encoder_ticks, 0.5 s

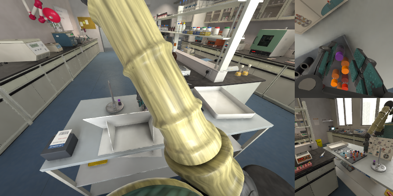R joints 144 -10 -27 119 37 -34 26, 623 -396 99, 2 -6 -100, 96 27 0, 41. Torso joints 593. Base. Head -37 36. Camera 120 -53 608, 65 -49 -59, -60 -80 0
3689,1937,1740,3402,2464,1657,2343,41,593,0,0,2048,1627,2457

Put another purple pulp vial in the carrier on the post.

3687,1945,1740,3409,2463,1668,2334,41,593,0,0,2048,1627,2457
